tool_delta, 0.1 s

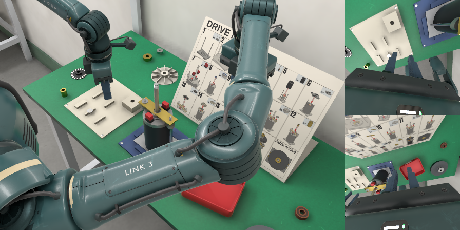R 159 541 582, -1 100 -1, 71 0 -70, 26. L -186 656 717, 1 100 0, 21 0 -98, 30. Base. Camera 1587, 0 73 69, 100 0 0

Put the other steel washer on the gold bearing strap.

R500500500 L471474532500499466500 B500500500
